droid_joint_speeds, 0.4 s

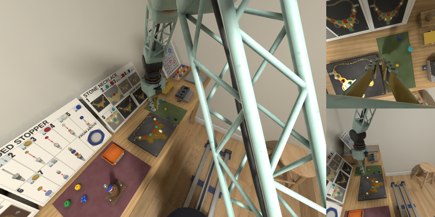R joints -51 42 105 1 31 -20, 514 607 75, 2 3 -100, 94 -34 0, 13. Torso joints 143. Camera 46 251 730, 56 34 -75, 52 -85 0

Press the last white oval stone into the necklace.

[-0.08, -0.20, 0.54, 0.07, -0.33, -0.42, 1.00, 0.000]
